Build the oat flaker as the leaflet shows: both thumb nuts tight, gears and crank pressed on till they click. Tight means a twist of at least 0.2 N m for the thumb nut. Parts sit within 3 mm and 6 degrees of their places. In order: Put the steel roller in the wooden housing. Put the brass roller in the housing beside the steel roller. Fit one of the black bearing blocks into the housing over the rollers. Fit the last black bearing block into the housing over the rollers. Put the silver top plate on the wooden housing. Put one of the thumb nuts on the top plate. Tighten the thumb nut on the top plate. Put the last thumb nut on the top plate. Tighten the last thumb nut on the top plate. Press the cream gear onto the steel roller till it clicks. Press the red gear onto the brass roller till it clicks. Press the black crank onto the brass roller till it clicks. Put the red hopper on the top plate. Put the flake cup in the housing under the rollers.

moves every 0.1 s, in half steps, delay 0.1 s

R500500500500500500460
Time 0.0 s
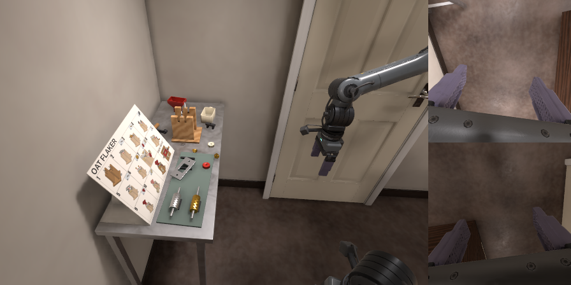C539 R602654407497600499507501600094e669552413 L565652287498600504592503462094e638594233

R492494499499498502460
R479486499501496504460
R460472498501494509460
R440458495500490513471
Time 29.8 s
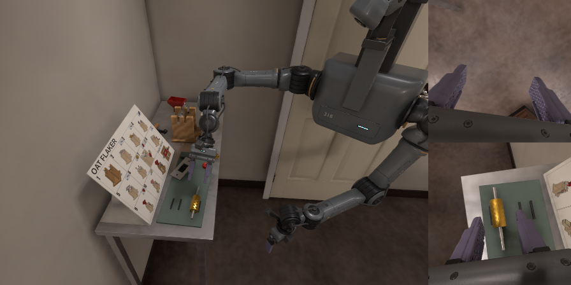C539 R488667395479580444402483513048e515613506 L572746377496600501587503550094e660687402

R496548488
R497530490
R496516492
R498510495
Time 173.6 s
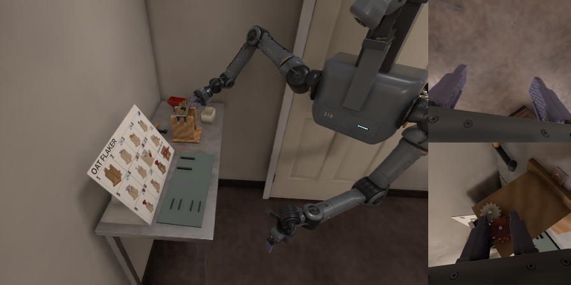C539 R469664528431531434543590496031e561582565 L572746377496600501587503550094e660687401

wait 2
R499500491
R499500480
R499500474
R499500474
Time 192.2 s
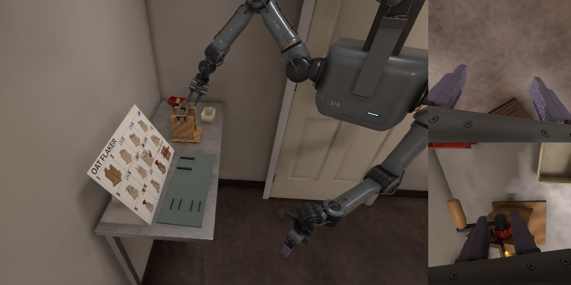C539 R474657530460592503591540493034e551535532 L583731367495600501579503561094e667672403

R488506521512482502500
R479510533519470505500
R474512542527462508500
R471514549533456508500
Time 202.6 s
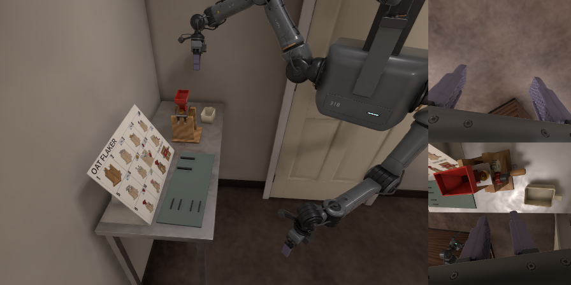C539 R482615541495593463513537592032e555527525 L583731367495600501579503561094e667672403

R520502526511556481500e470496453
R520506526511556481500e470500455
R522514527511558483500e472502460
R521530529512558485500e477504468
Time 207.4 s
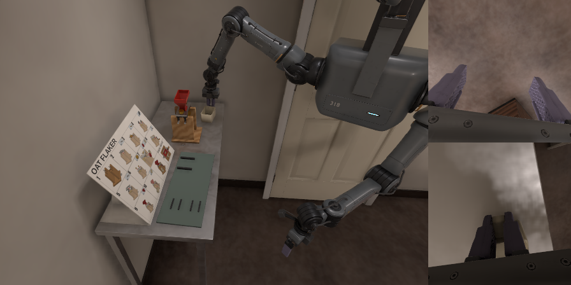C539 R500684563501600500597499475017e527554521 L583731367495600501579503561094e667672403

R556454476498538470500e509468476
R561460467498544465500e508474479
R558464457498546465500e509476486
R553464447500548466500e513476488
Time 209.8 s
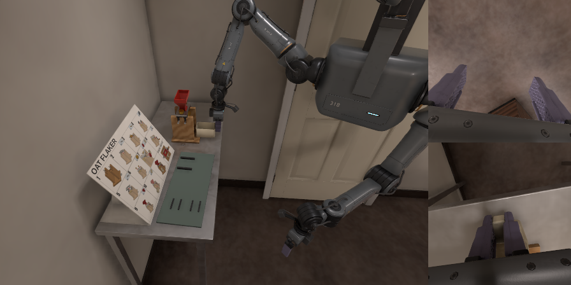C539 R510683503500600500492500400017e536546526 L583731367495600501579503561094e667672404

R475500504
R460500505
R449502505
R447502506
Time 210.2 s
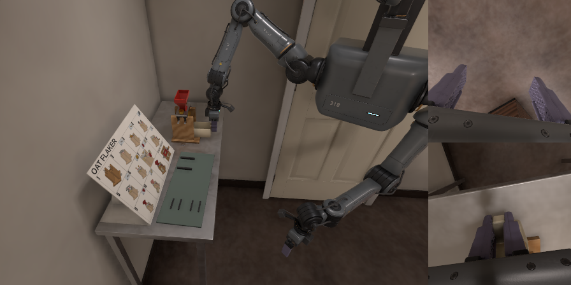C539 R503683504500600500492500400017e535547526 L583731367495600501579503561094e667672404

R449500505501500503500
R461502503
R474506501
R487504502
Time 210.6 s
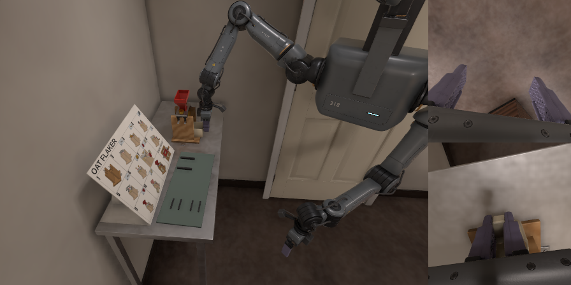C539 R493683505499600500492500400017e532551526 L583731367495600501579503561094e667672404

hold
hold
hold
R500502500500500500511
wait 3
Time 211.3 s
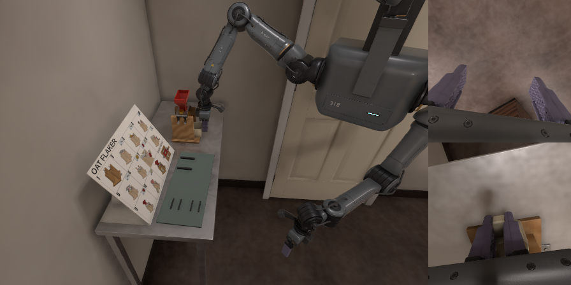C539 R492684505499600500492500400017e531552526 L583731367495600501579503561094e667672403

hold
hold
R500492500e501490492
R500480500
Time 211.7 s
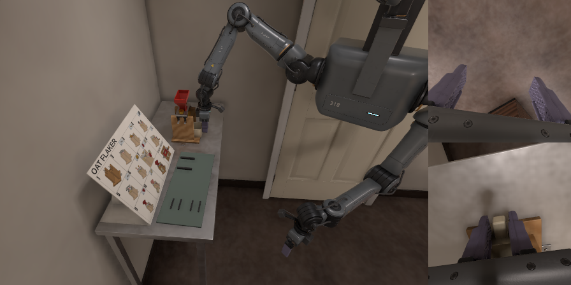C539 R492684505499600500492500400028e531552526 L583731367495600501579503561094e667672403

R503464499500500506504
R509448499501500520500
R518446498502500535500
R524460498504500548500e560464535
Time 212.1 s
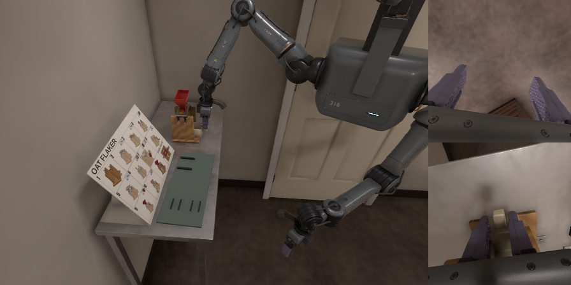C539 R493676505492600501492500400028e536544525 L583731367495600501579503561094e667672403

R522478497504500548500e543488539
R516492497502500541500
R504504499502500529500
R496514501501500515500
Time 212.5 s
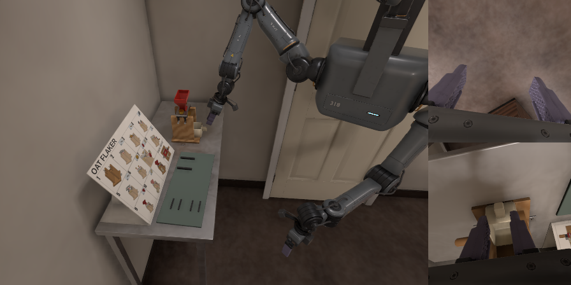C539 R498671504459591503492500400032e546540532 L584731367496600501579503561094e667672404

R493516502
R494512500
R496508501
hold
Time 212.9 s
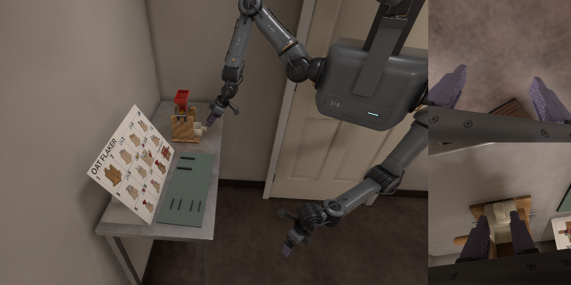C539 R497673504453588503492500400032e543543533 L583731367495600501579503561094e667672403

hold
hold
R496508501
R491520501502500501500
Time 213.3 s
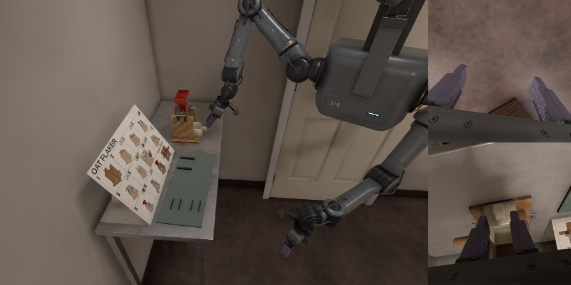C539 R496674504453588503492500400032e543543533 L583731367495600501579503561094e667672403

R487532502
R483536500
R485532501
R489524502
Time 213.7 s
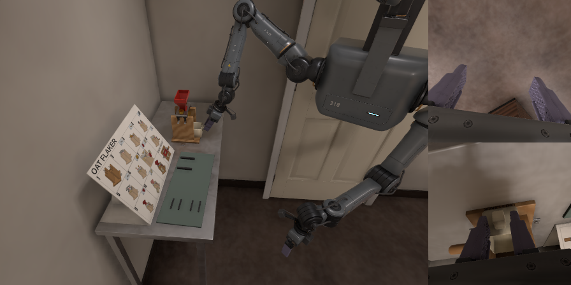C539 R493681504453588504492500400032e538549533 L583731367495600501579503561094e667672403

R493512502
hold
hold
R500500500500502500478
hold
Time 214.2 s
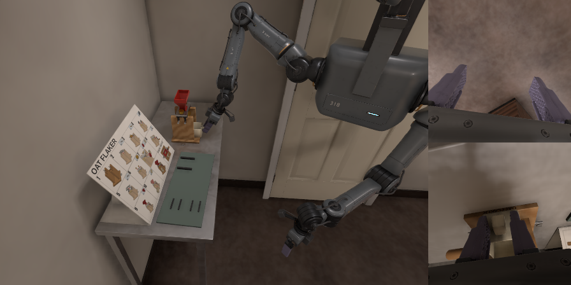C539 R492683505453588504492500400032e536553534 L583731367495600501579503561094e667672403

hold
hold
hold
hold
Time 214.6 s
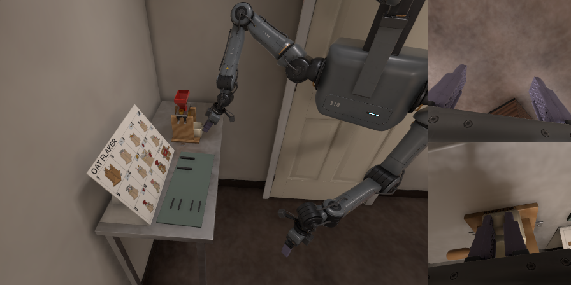C539 R492683505453588504491500400017e536553534 L583731367495600501579503561094e667672403

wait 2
R491498501
R478496501
R465496502500498500500
R459498502
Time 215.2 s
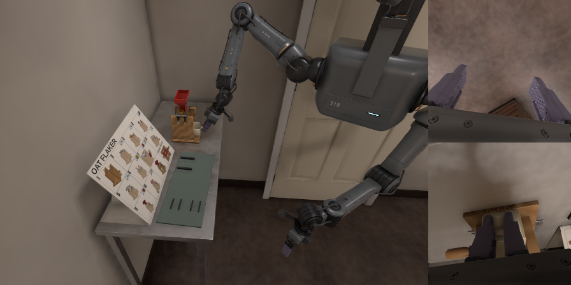C539 R490683505453588504491500400017e536553534 L583731367495600501579503561094e667672403

R465500502
R478504503
R489504502
hold
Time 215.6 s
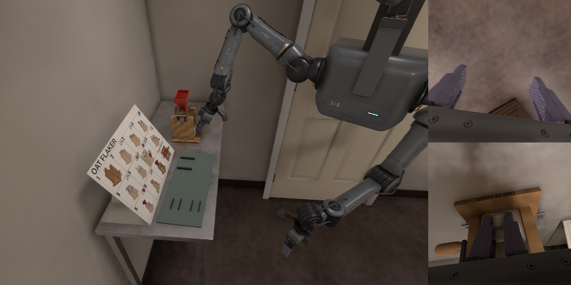C539 R482683505453588504492500400017e535555534 L583731367495600501579503561094e667672403

R500500500
hold
R500500500500500500511
hold
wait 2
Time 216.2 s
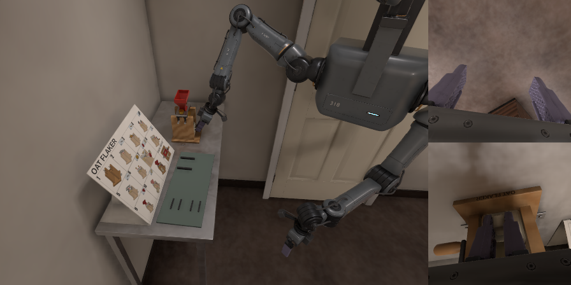C539 R482683505453588504492500400017e535555534 L583731367495600501579503561094e667672403

hold
hold
R500498500
R506488500
R513474498
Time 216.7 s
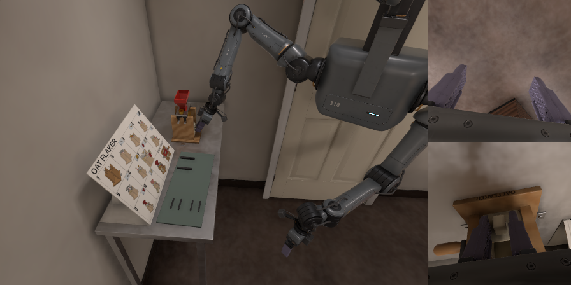C539 R482683505453588504492500400028e535555534 L583731367495600501579503561094e667672403

R522458497e526456492
R529446498e536444490
R530444498
R527450497
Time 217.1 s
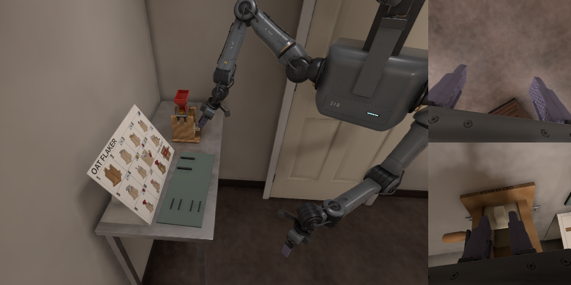C539 R487674505453588504492500400028e540546533 L583731367495600501579503561094e667672404

R520464497
R513476498e525488513
R508484501e520500520
R506490500e513502517
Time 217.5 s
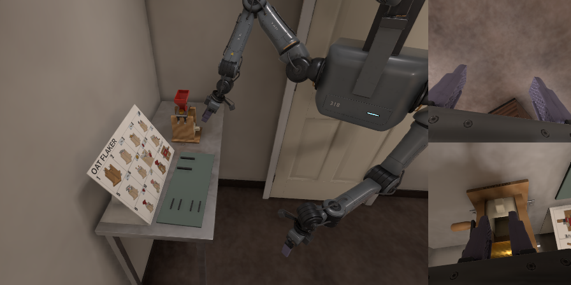C539 R491666505453588504492500400028e548539533 L583731367495600501579503561094e667672404

Re505502508
hold
hold
hold
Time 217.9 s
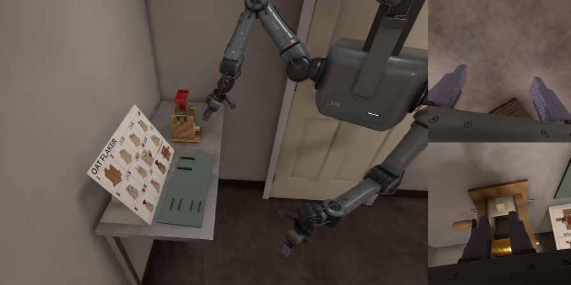C539 R492665505453588504492500400028e549540536 L583731367495600501579503561094e667672404

R499498497505492498522
R501498492512482496500
R501500485519470494500
R503500480524458492500
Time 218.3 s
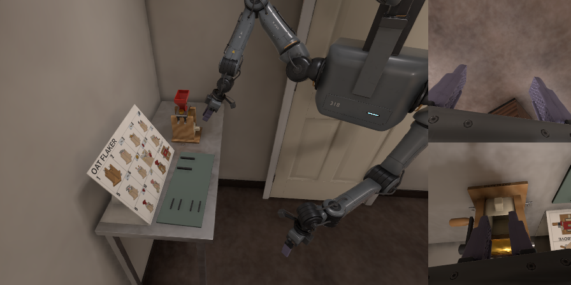C539 R492664503454589505502507400031e549539534 L583731367495600501579503561094e667672404

R503500480529452491500
R503500480531450490500
R502498477531448490500
R502498477531448490500e478494462
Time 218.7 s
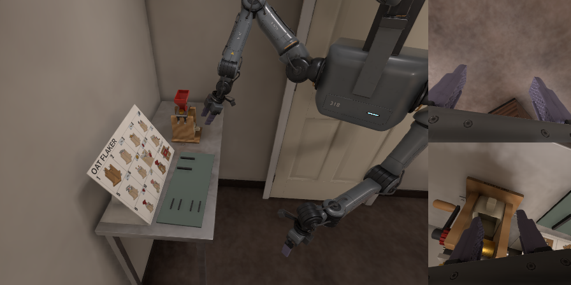C539 R493664499458590509539526412050e545539529 L583731367495600501579503561094e667672403

R502500477531448490500e476494460
R502498477531448490500e478496460
R504498478531450490500e477508477
R501498479531450490500e476518489
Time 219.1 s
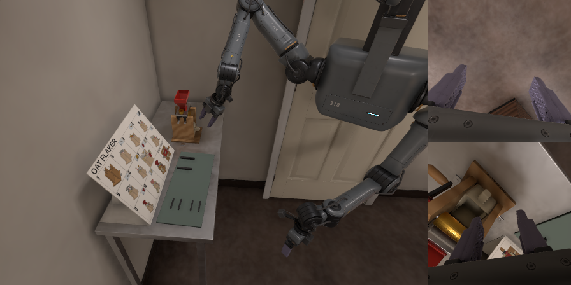C539 R493664494461591515571540442050e540538521 L583731367495600501579503561094e667672403

R499498478531448490500
R499498480531448490500
R495498479531448490500
R491498478533450491500
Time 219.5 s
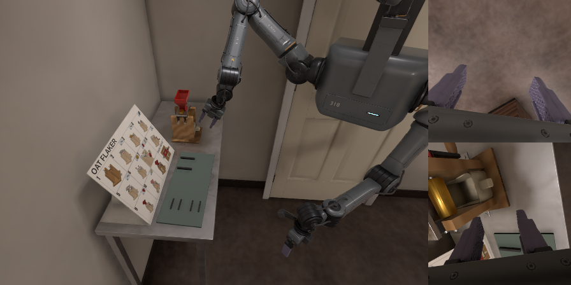C539 R493663489461590521589543485050e535540516 L583731367495600501579503561094e667672403

R487498478533450491500e477510464
R484498479531448490500e480516480
R477498481531448490500
R471498481531448490500
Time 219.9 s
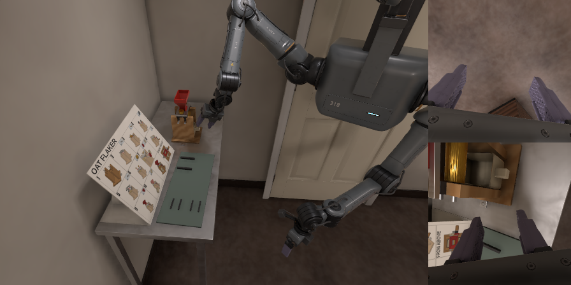C539 R490663484458587526589534531050e530542509 L583731367495600501579503561094e667672403

R463498480531448490500e485512471
R454498479531448490500e483520483
R443498481531448490500
R431498484531448490500
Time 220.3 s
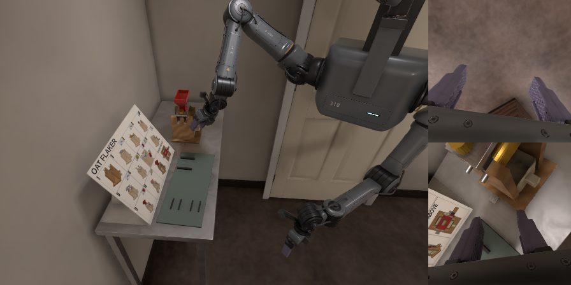C539 R481663480453583529570515569050e527545502 L583731367495600501579503561094e667672403

R423498483531448490500e484516475
R419498483531450490500e482524485
R426504492526456492500
R438510501521464495500
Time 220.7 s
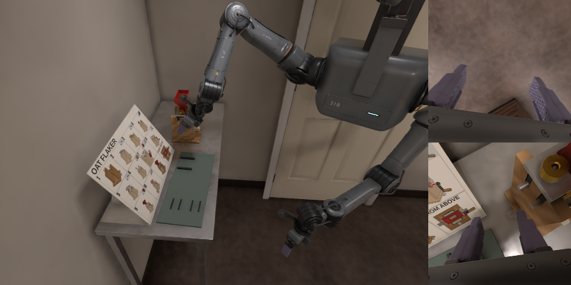C539 R464662477448580530540492591050e523548497 L583731367495600501579503561094e667672403

R458514510514478497500
R477514515505490498500
R490512516
R495508509
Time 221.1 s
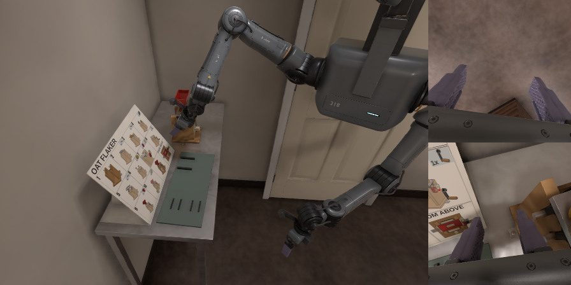C539 R456665479446579529526483595050e521551495 L583731367495600501579503561094e667672404

R499504504
hold
hold
hold
R503498510
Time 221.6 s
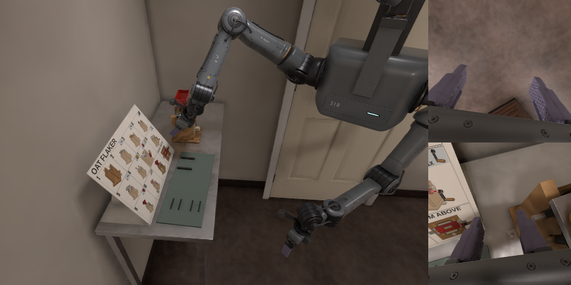C539 R455666480446579529526483595050e521552496 L583731367495600501579503561094e667672404

R505498517
R503500514
R502500511
hold
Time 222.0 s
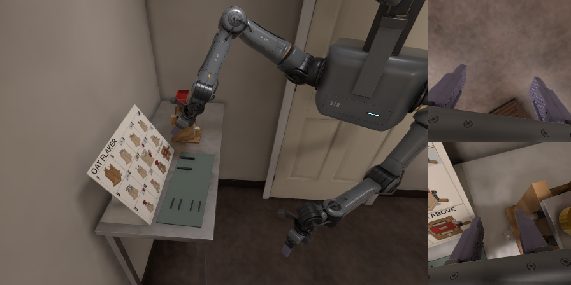C539 R456666482446579529526483595050e521552498 L583731367495600501579503561094e667672404

hold
hold
R498500499
R500498489
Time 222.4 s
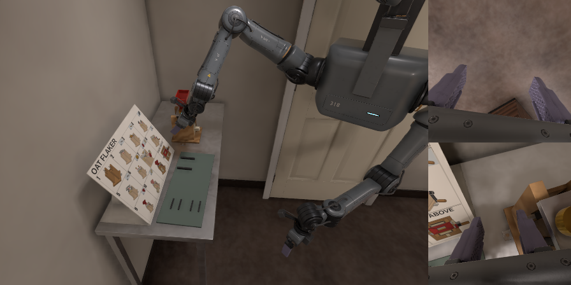C539 R456666483446579529526483595050e522551498 L583731367495600501579503561094e667672404

R500494477
R505482463
R509468457
R515460454e505488491
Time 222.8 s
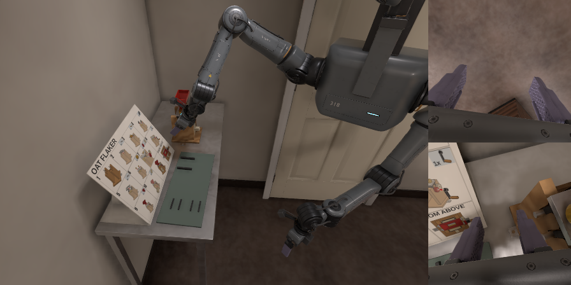C539 R457663477446579529526483595050e522551496 L583731367495600501579503561094e667672404

R514460456e505490498
R510468465e505490493
R506478477
R504490489
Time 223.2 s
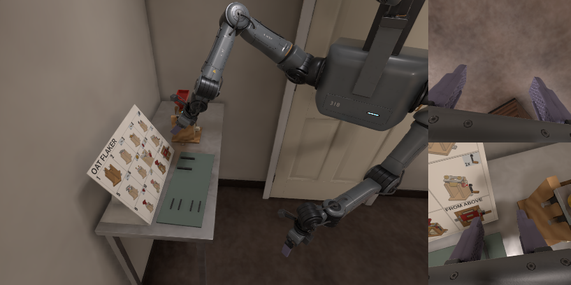C539 R460655468446579529526483595050e523548494 L583731367495600501579503561094e667672403

hold
hold
hold
hold
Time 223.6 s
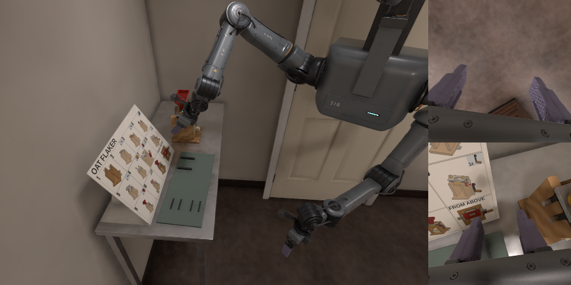C539 R460655468446579529526483595050e523547493 L583731367495600501579503561094e667672403

hold
hold
hold
hold
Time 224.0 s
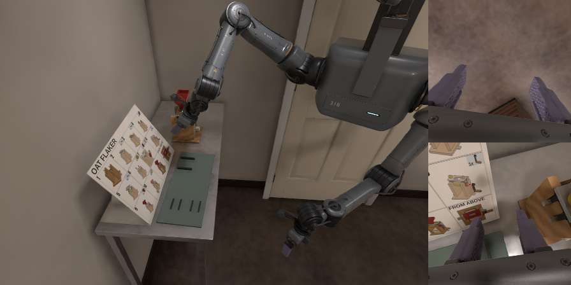C539 R460655468446579529526483595050e523547493 L583731367495600501579503561094e667672403

done
